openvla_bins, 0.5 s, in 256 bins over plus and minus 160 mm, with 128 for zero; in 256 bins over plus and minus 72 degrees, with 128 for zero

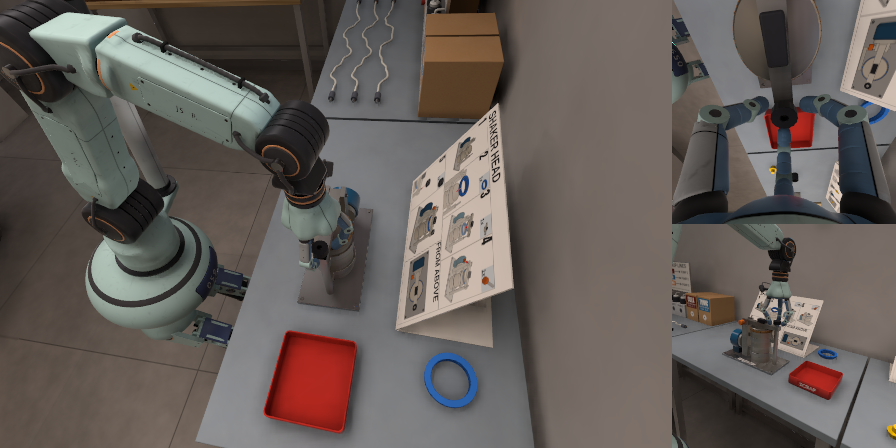R -30 43 631, 9 58 81, 69 55 -47, 41, tips 0 -28 146, 25 15 146, -25 14 146. Camera 731, -9 -58 -81

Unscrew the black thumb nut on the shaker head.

128 128 128 138 189 213 74 128 128 128 128 128 128 128 128 128
